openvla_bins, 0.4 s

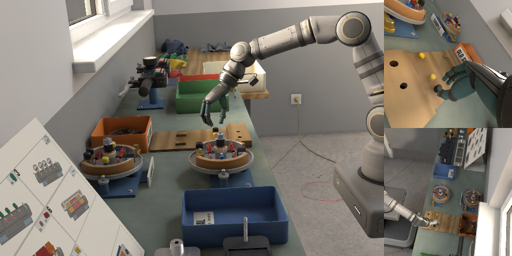R 71 -20 1289, 5 94 33, -92 17 -34, 23, tips 13 22 105, 20 57 105, 6 57 106. Base. Camera 463, -5 -94 -34

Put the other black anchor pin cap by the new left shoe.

129 145 134 129 128 127 73 128 128 128 128 128 128 128 128 128 128 128 128
